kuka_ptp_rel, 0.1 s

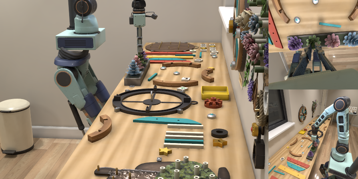R joints 5 13 -16 135 7 33 -37, 341 -111 935, 0 0 -100, 18 -98 0, 16. Torso joints 372. Base. Camera 631 -2286 1368, -14 95 -29, 99 14 -3

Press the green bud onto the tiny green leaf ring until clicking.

PTP_REL {A1 0.15, A2 0.42, A3 0.11, A4 -0.01, A5 0.22, A6 -0.37, A7 -0.23}
GRIP(10.2)
